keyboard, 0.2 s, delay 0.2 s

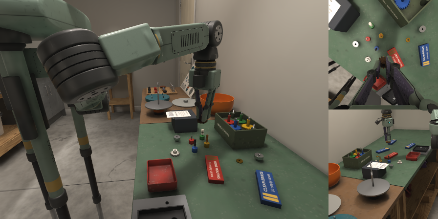R 126 211 523, 1 100 0, 78 -1 -63, 13. Base. Camera 382, -1 35 94, 100 2 0

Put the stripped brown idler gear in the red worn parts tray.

> a36 f6 s27 x13
